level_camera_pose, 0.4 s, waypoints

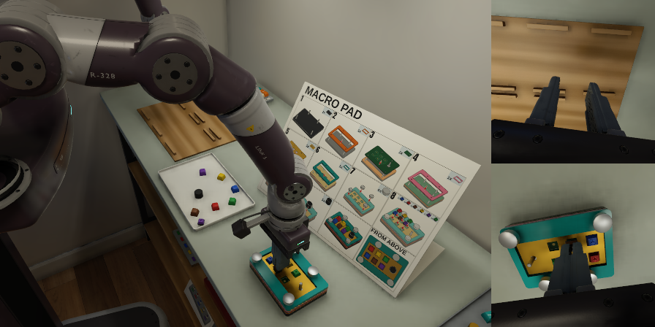R 66 635 473, -1 100 0, -52 -1 86, 3. L -258 563 1086, 0 100 -1, -41 0 91, 36. Base. Camera 683, -1 63 78, 100 1 0
R516659368499600500448499586003 L436641521500600499459500591036 B500500500

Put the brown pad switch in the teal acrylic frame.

R517660368499600500448500585000 L435641521500600499460501592036
